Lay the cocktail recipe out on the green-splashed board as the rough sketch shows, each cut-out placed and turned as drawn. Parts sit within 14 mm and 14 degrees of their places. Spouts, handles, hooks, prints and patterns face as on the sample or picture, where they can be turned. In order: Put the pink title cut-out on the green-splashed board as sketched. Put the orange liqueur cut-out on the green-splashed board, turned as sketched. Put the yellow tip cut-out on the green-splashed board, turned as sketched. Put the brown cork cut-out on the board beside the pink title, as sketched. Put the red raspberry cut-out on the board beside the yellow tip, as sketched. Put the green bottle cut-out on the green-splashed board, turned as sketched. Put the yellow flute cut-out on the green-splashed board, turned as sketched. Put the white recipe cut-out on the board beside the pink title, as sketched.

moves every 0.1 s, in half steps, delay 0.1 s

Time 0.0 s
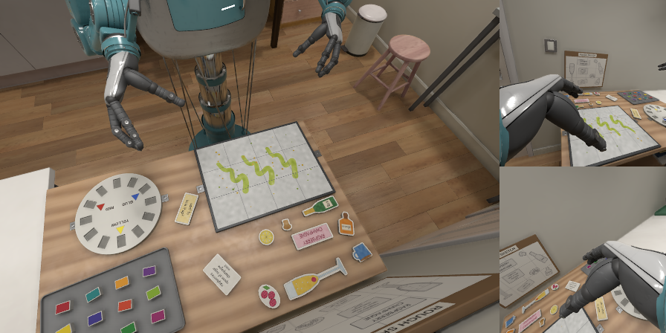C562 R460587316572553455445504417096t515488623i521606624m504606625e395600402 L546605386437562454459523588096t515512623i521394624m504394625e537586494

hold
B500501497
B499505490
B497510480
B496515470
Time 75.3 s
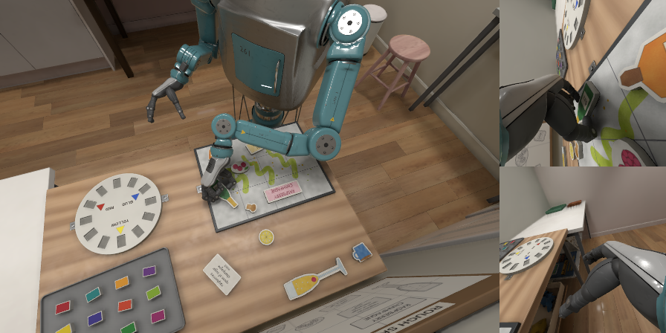C562 R431659378510559420401509495096t515488623i521606624m504606625e462661483 L486668308540582460572499569020t517478607i517429607m506456567e556635337

hold
R498496496 Lt500499500
R495490491 L500500500i500501500
R491484485 Lt500501500i500499500
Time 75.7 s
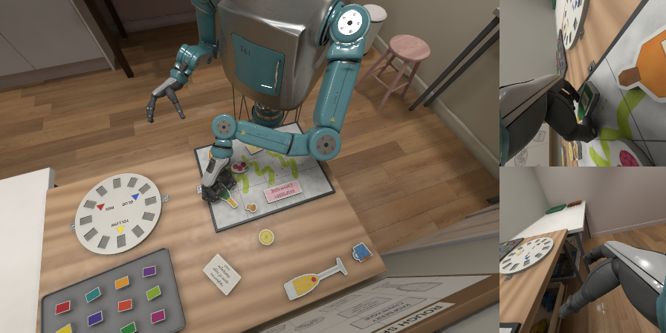C562 R431658378510559420401509495096t515488623i521606624m504606625e461661482 L486668308539583460572500569020t517478607i517429607m506456567e556635337

R489480484 Lt500502500i500498500
R488478483 Lt500503500i500498500
R489478481 L500496500t499503500i500497500
R489478481 L500484500t499505501i499494500m500500502
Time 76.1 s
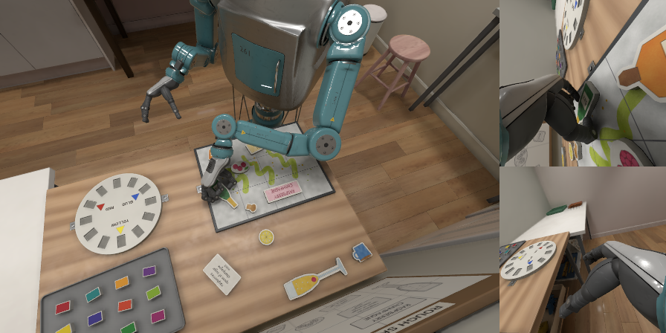C562 R428654374510559420401509495096t515488623i521606624m504606625e459662476 L486668308539583460572499569024t517481607i517427607m506456567e556635337

R489478484 L502470497502498501500m500500505
R489478484 L513462487505492506500m500500506
R488480483 L524460476510484510500i500499501
R491482485 L537466463513476515500t499502502i499498503m500500503
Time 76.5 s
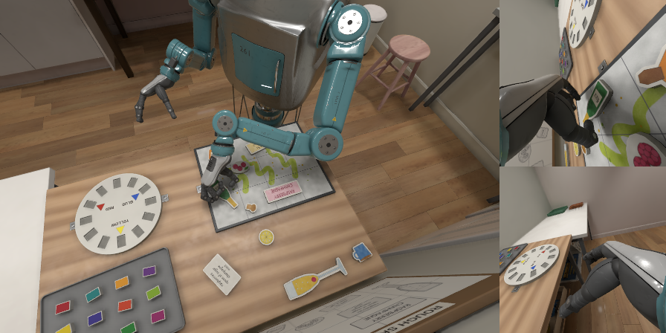C562 R426649370510559420401510495096t515488623i521606624m504606625e456663469 L487662307538585463569500572031t516485608i516422607m506456572e557634336

R493488489 L545474452515472519500t500502502
R496494495e489498491 L552486446516472522500
L556494445516472522500e550494491
L557498446513472523500
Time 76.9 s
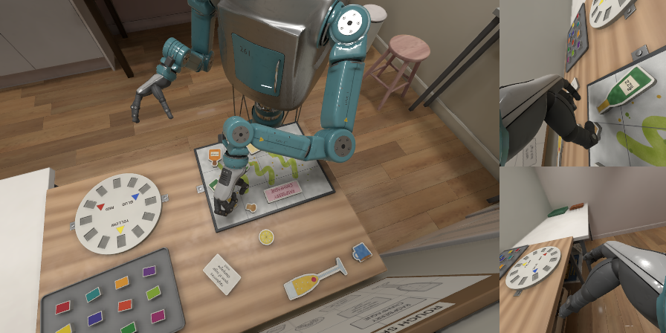C562 R425647368510559420401510495096t515488623i521606624m504606625e453663465 L497657297531593481554500584033t515487610i515420610m506457574e564633334

L556498445512472524500
L557500446512470524500
L557500446509470525500
L556500447507472523500
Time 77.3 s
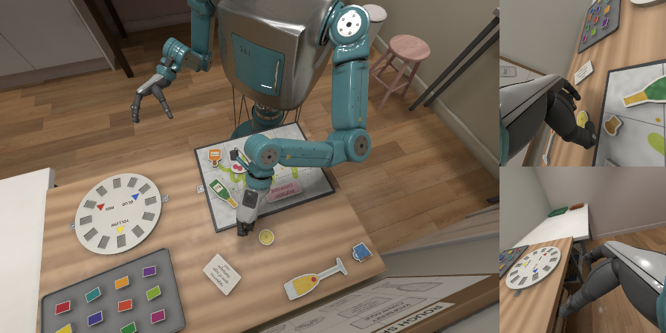C562 R425647369510559420401510495096t515488623i521606624m504606625e453663465 L509657286516599495534499594034t516487610i515420610m506457574e574632333

L556498447506472525500
L557500446505472526500
L559500447505472526500
L558500449502472527500e541496509
